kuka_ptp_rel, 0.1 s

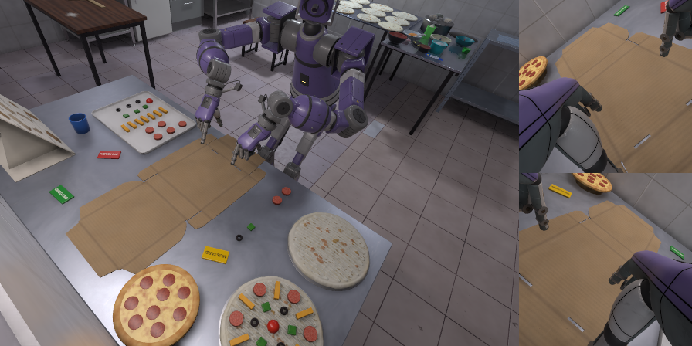R joints 109 29 -80 87 60 -70 52, 618 -48 97, -10 7 -99, 98 17 -8, 72, tips 15 -12 123, 15 106 124, 6 44 74, -10 41 66. L joints 93 35 -56 89 55 -78 34, 618 126 98, -11 -7 -99, -97 20 9, 72, tips 15 12 123, 15 -106 124, 6 -43 74, -10 -40 66. Torso joints 407. Base. Camera 1192 542 759, -59 -36 -72, -62 77 12

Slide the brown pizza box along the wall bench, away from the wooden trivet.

R: PTP_REL {A1 -0.72, A2 -0.57, A3 -0.08, A4 -1.60, A5 -0.35, A6 1.06, A7 -0.81}
L: PTP_REL {A1 -0.21, A2 -1.47, A3 -0.34, A4 -2.27, A5 -0.39, A6 1.42, A7 -1.13}
L: GRIP(71.2)
